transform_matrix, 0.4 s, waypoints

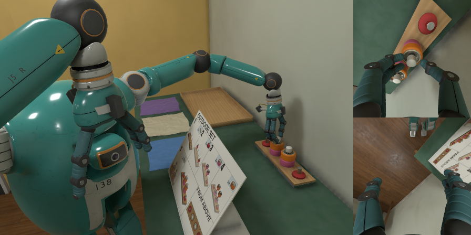R 347 -133 412, 0 1 -100, 0 100 1, 126, tips 0 -75 146, 12 74 147, -12 74 147. L 448 607 106, 18 -5 -98, 26 97 0, 33, tips 0 26 146, 12 -24 146, -12 -24 146. Base. Camera 663 -354 667, -55 72 -43, 82 57 -9
right matrix: -1.000 0.001 0.005 0.347 0.001 1.000 0.005 -0.133 -0.005 0.005 -1.000 0.412; gripper: 0.126; thumb: 0.000 -0.075 0.146; index: 0.012 0.074 0.147; middle: -0.012 0.074 0.147
left matrix: -0.948 0.261 0.181 0.448 0.256 0.965 -0.051 0.607 -0.189 -0.002 -0.982 0.106; gripper: 0.033; thumb: 0.000 0.026 0.146; index: 0.012 -0.024 0.146; middle: -0.012 -0.024 0.146
base: 0.000 0.000 0.000

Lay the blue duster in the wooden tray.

left matrix: -0.924 0.343 0.168 0.436 0.337 0.939 -0.063 0.607 -0.180 -0.002 -0.984 0.145; index: 0.012 -0.025 0.146
